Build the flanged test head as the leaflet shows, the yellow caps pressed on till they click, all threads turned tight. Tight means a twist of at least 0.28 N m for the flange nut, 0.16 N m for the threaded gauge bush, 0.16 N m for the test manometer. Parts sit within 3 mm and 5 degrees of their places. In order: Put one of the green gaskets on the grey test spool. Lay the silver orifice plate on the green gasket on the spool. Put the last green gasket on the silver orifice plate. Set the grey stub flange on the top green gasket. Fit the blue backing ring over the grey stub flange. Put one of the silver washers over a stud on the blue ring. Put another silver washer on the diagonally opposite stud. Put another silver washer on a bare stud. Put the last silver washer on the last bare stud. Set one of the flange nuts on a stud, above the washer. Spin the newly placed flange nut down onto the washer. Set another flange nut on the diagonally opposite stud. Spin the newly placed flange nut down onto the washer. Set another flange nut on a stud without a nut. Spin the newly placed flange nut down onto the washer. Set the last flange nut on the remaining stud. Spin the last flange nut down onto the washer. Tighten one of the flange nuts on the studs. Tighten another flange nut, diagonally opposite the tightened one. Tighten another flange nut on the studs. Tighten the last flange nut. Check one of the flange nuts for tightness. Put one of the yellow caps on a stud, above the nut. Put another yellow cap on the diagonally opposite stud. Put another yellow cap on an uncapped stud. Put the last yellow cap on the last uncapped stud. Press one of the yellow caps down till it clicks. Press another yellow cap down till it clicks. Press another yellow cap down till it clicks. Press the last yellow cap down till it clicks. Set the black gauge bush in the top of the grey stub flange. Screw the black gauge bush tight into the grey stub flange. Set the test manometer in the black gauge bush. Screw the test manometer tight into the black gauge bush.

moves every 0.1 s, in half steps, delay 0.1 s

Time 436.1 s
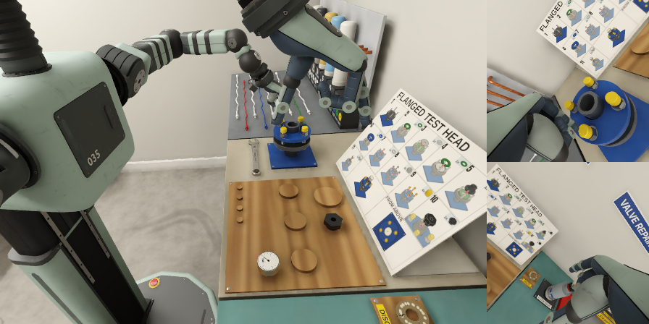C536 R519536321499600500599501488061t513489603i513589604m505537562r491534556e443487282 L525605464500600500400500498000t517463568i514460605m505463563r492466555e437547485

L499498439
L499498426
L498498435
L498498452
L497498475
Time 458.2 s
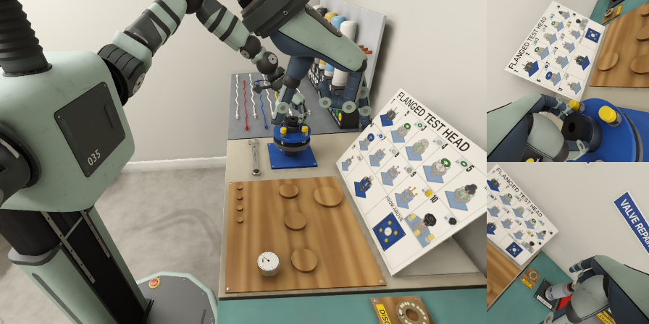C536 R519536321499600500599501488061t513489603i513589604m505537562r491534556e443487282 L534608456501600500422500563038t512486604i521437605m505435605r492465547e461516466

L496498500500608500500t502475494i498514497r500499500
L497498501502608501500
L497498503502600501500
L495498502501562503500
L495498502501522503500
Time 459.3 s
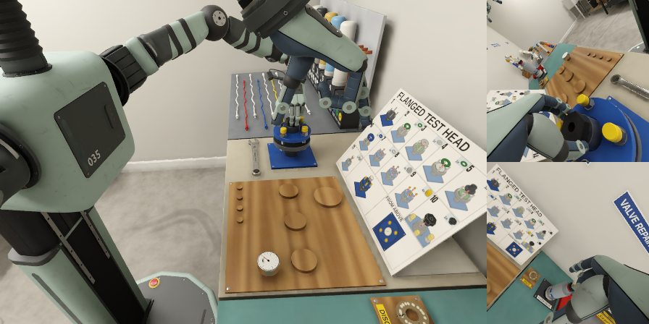C536 R519536321499600500599501488061t513489603i513589604m505537562r491534556e443487282 L534608456500600500499500600040t512487604i521435605m505433606r492464547e474531461

Lt500501500
Lt500501500i500501500m500500499
Lt500503500i500498500m500499500
Lt501506500i500494500m500495500r500501502
Lt501508500i499491499m501492499r500501504
L496498499500500500500t501506500i499494499m501492499r500501504
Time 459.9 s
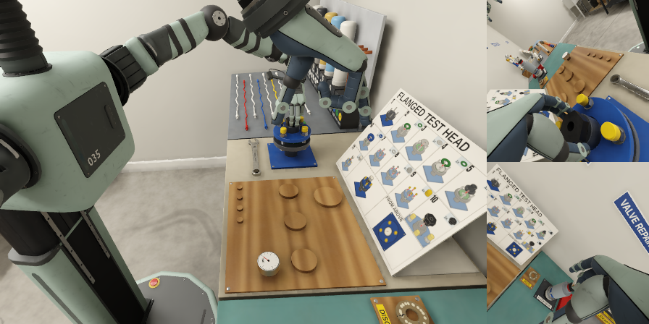C536 R519536321499600500599501488061t513489603i513589604m505537562r491534556e443487282 L534608457500600500498500600052t512492604i521428606m505427605r492465549e474531461

Lt500503500i499498500m500496500r500501505
L497498497m500501500r500501504
L497498497500492500500m500503500r500501504
L497498497500456500500m500503500
L497496497500416500500
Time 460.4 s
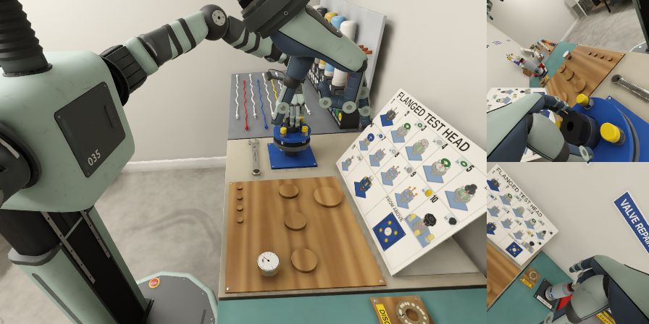C536 R520536321499600500599501488061t513489603i513589604m505537562r491534556e443487282 L534608456500600500485500599057t512496604i520426606m505426605r492467555e472528462

L495494496500396500500e443432525
L494496498500394500500
L494498498500394500500
L498500499502394501500
L499500497502396501500
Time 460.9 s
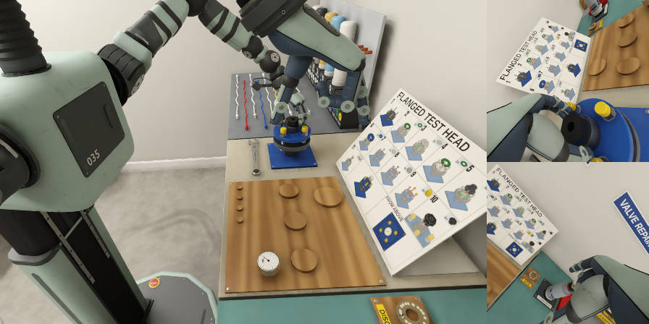C536 R519536321499600500599501488061t513489603i513589604m505537562r491534556e443487282 L534608456499600499410500543056t512495604i520426606m505426605r492467555e459513466

L499498497503396499500e501474481
L499496497501394498500
L499496497501392498500
L499498497500394500500
L501498498500394500500
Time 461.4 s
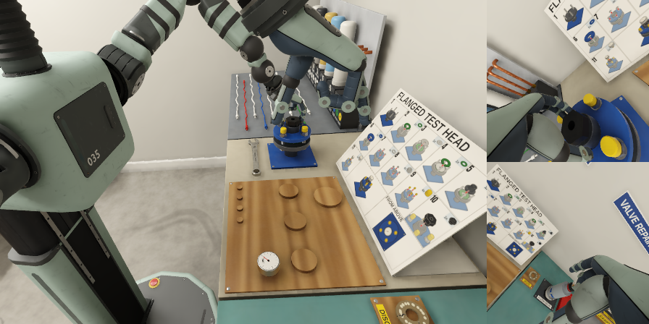C536 R519536321499600500599501488061t513489603i513589604m505537562r491534556e443487282 L534608456500600499413500450056t512495604i520426606m505426605r492467555e466507455

L503498499502392501500
L501498498502392501500
L498498499500392500500
L498498499501398498500
L496498499501436498500
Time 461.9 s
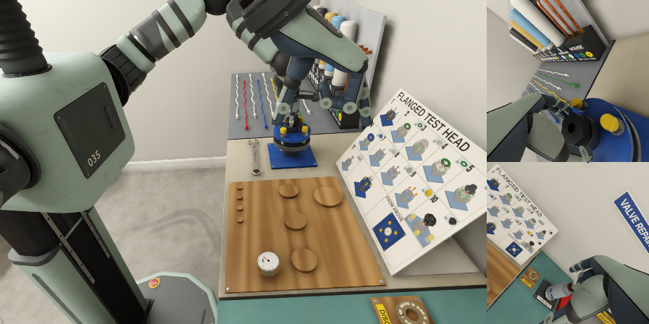C536 R519536321499600500599501488061t513489603i513589604m505537562r491534556e443487282 L534608455500600500492500400056t512495604i520426606m505426605r492467555e484515433

L496498499500476500500
hold
Lt500498500i500501500m500502500
Lt500494500i500504500m500505500
hold
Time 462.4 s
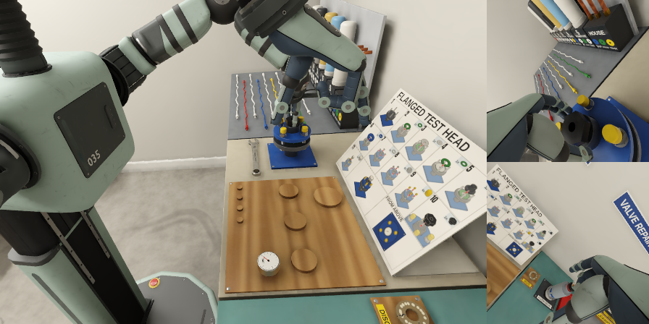C536 R519536321500600500599500488061t513489603i513589604m505537562r491534556e443487282 L534608455500600500502500400053t512494604i520427606m505428605r492467555e485516431

Lt500495500i500504500m500505500
Lt500495500i500505500m500505500
Lt500496500i500505500m500505500
Lt500496500i500505500m500499500
Lt500501500i500505500m500499500
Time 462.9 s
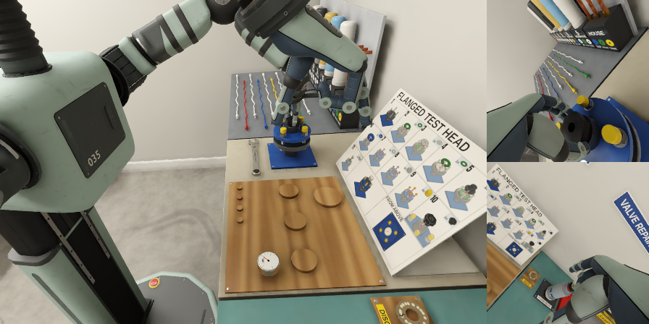C536 R519536321499600500599501488061t513489603i513589604m505537562r491534556e443487282 L534608455500600500502500400043t512489604i520434606m505432605r492467555e485516431

Lt500499500i500501500m500501500
Lt501490499i499505499m500506499r500500499
Lt502479496i499509498m500511497r500500497
Lt502473493i499513497m500513496
L498498499500508500500t502474494m500512497
L497498501500544500500t503474494i498514498m500513497r500500498
L497498501500582500500i498514497r500500498
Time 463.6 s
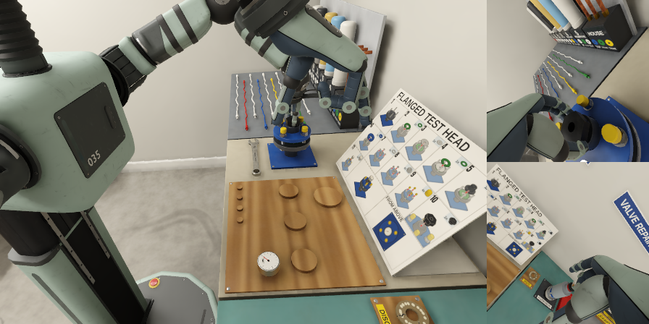C536 R519536321499600500599501488061t513489603i513589604m505537562r491534556e443487282 L534608455500600500496500400038t512486604i521436605m505435605r492467553e483514433

L497498501501602498500r500500498e447462574
L496498500501606498500t503474493r500500498
L496498499500606500500
L496500499500606500500r500500498
L496498499500608500500
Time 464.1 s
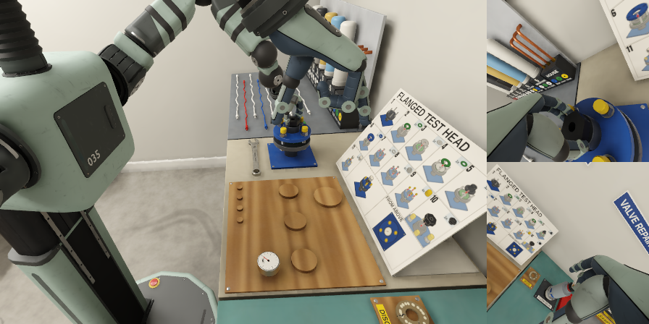C536 R519536321499600500599501488061t513489603i513589604m505537562r491534556e443487282 L534608456500600500417500444038t513486604i520436605m505435605r492466550e466507455

L496498499500608500500
L496498499500608500500t501475493r500499499
L496498499501608498500
L496498499501610498500
L496498499500608500500
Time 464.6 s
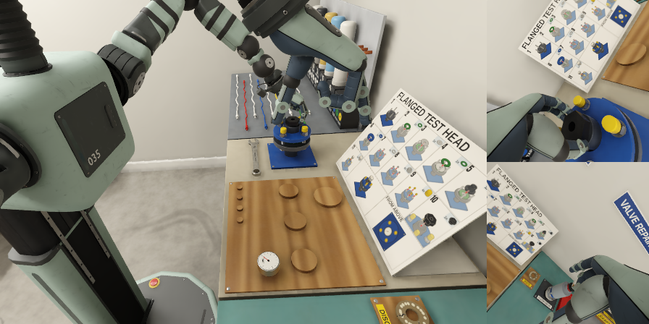C536 R519536321499600500599501488061t513489603i513589604m505537562r491534556e443487282 L534608456500600500407500537038t513486604i520436605m505435605r492466548e459514467

L496498499500608500500r500499499
L496498499500608500500
L496498499502606501500
L496498499502598501500
L494498500500562500500
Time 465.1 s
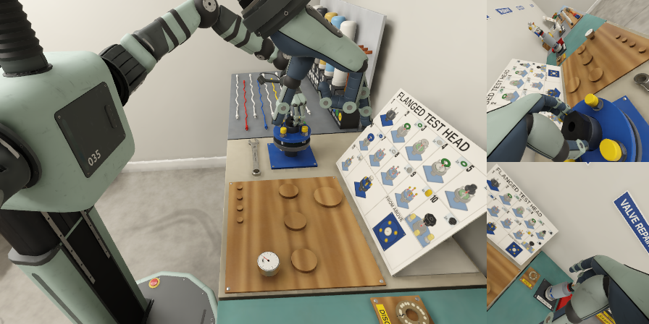C536 R519536321499600500599501488061t513489603i513589604m505537562r491534556e443487282 L534608456500600500480500598038t513486604i520436605m505435605r492465547e473529462

L494498500500524500500
hold
hold
Lt501481496i499511498m500510497r500499500
Lt501494499i500504499m500504499r500499500
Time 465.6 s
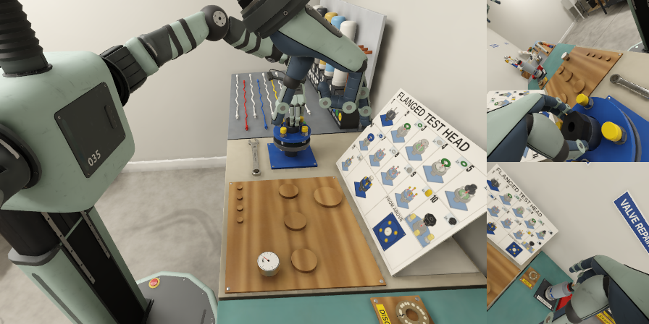C536 R519536321499600500599501488061t513489603i513589604m505537562r491534556e443487282 L534608456501600500499500600038t512486604i521435605m505434605r492464547e474531461

Lt501500500i500499500m500500501r500501500
Lt500501500m500499500r500501500
Li500499500
Lt500501500m500500499
Lt501503500i500498500m500498500
Lt501508500i499494500m501494500r500500502
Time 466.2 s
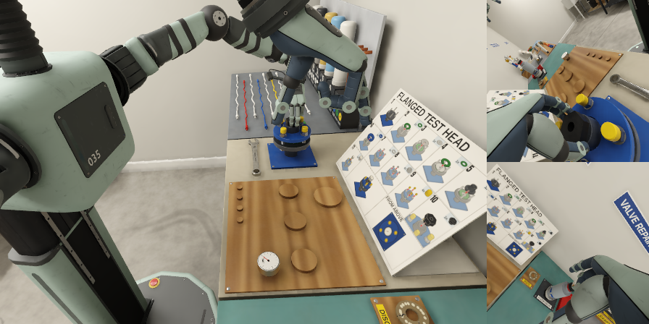C536 R519536321499600500599501488061t513489603i513589604m505537562r491534556e443487282 L534608456500600500499500600043t512488604i521433605m504432605r492465547e474531461

Lt501508500i499491500m501491500r500501504
Lt500505500i499494500m501492500r500501506
Li500498500m500498500r500501505
Li500501500m500502500r500500504
L499496497500492500500r500500503
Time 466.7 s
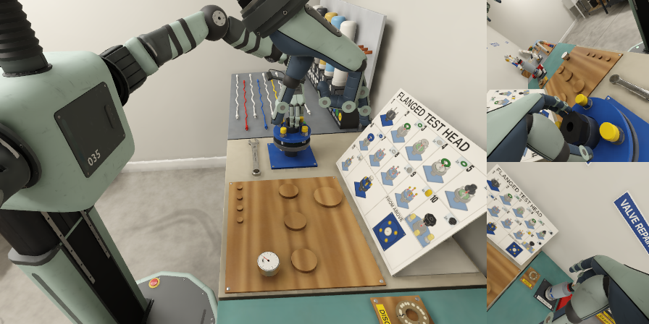C536 R519536321499600500599501488061t513489603i513589604m505537562r491534556e443487282 L534608456500600500498500600058t513495604i520426605m505424605r492466553e474531461

L499496497500456500500
L497498497500416500500
L494496498500396500500e442434526
L493496497500394500500
L494498498501394498500
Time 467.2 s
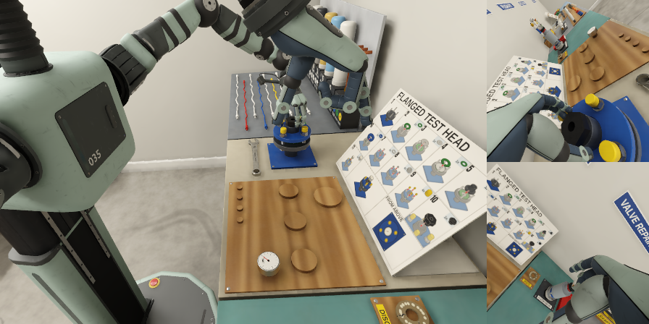C536 R519536321499600500599501488061t513489603i513589604m505537562r491534556e443487282 L534608456499600500434500575057t512495604i520426605m505426605r492466555e463518466

L498498499501394498500
L498498499500394500500
L499498497500394500500
L500498496502394501500e528476462
L499498497502394501500
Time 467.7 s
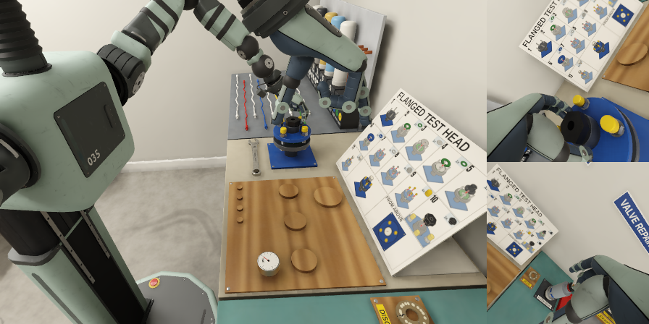C536 R519536321499600500599501488061t513489603i513589604m505537562r491534556e443487282 L534608456500600500400499497057t512495604i520426605m505426605r492466555e460509463

L501498498501394498500
L501498498501394498500
L501498498500392500500
L501498498500392500500
L500498500500392500500
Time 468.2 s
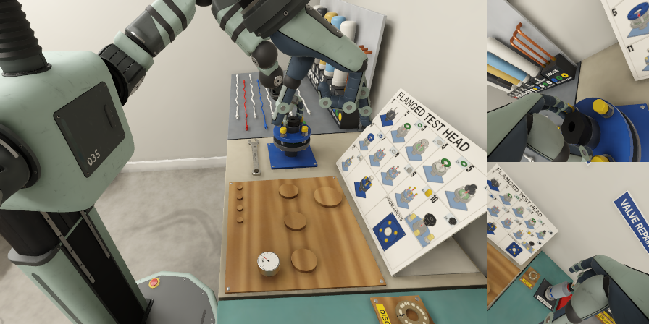C536 R519536321499600500599501488061t513489603i513589604m505537562r491534556e443487282 L534608455500600500446500416057t512495604i520426605m505426605r492466555e478510441

L498498499500398500500
L496498499500436500500
hold
L496498500
Lt500497500i500502500m500502500
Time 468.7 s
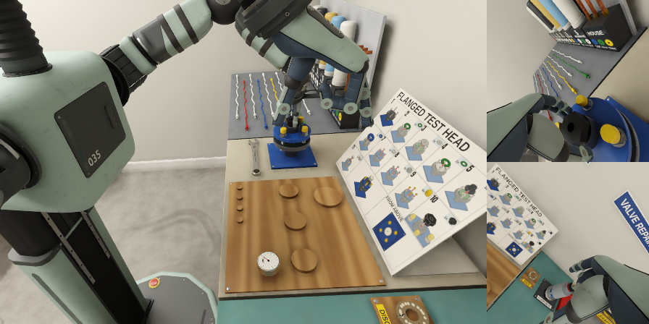C536 R520536321499600500599501488061t513489603i513589604m505537562r491534556e443487282 L534608455500600500502500400056t512495604i520426605m505426605r492466555e485516432

Lt500494500i500505500m500505500
hold
Lt500495500i500505500m500505500
L498498499t500495500i500505500m500505500
Li500505500m500505500
